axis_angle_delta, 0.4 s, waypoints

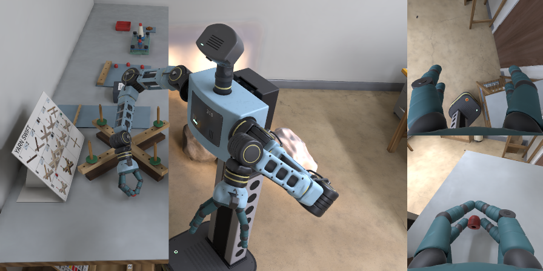R 379 -88 56, 12 74 -66, 99 -16 0, 0, tips 19 -6 130, 19 6 131, -19 16 131, -19 -20 131. L 402 471 435, 42 24 -88, 73 -67 16, 112, tips 19 66 131, 19 -66 131, -19 -66 131, -19 66 131. Base. Camera 810 906 1196, -48 -63 -61, -83 56 7

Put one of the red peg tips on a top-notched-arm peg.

right position: 0.1 0.0 -2.0; rotation: 0.99 -0.10 0.03 1.6; gripper: 0.0; thumb: 0.0 0.2 -0.1; index: 0.0 -0.3 -0.2; middle: 0.0 -0.4 -0.1; ring: 0.0 0.4 -0.1
left position: 0.0 0.0 0.0; rotation: -0.89 0.45 -0.02 0.1
base: 0.0 0.0 0.0
